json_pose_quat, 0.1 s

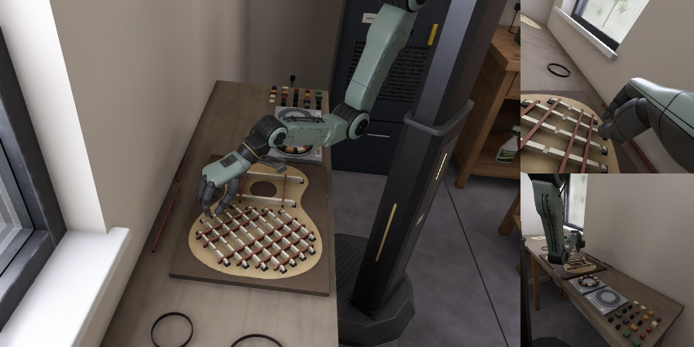R 189 641 88, 4 31 -95, 30 90 31, 3, tips 20 40 148, 22 72 150, 8 52 90, -14 48 80. Base. Camera -423 1206 865, 50 -61 -61, -75 -66 5
{"arm": {"position": [0.189, 0.641, 0.088], "rotation": [0.002, -0.155, -0.975, -0.157], "gripper": 0.003, "thumb": [0.020, 0.040, 0.148], "index": [0.022, 0.072, 0.150], "middle": [0.008, 0.052, 0.090], "ring": [-0.014, 0.048, 0.080]}, "base": [0.000, 0.000, 0.000]}

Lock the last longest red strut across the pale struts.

{"arm": {"position": [0.210, 0.648, 0.087], "rotation": [-0.011, -0.230, -0.958, -0.170], "thumb": [0.019, 0.041, 0.149], "middle": [0.007, 0.052, 0.089], "ring": [-0.013, 0.048, 0.080]}}
